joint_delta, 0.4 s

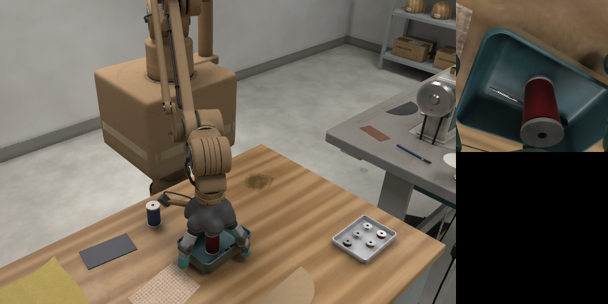R joints 29 66 130 0 90 -123, 631 -338 35, 0 0 -100, -7 100 0, 131, tips 0 -76 120, 66 38 120, -66 38 120. Torso joints 184. Camera 1176 -795 706, -62 58 -53, 67 74 2

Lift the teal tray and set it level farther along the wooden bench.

R500502501500500500491t500504500i498498500m502498500
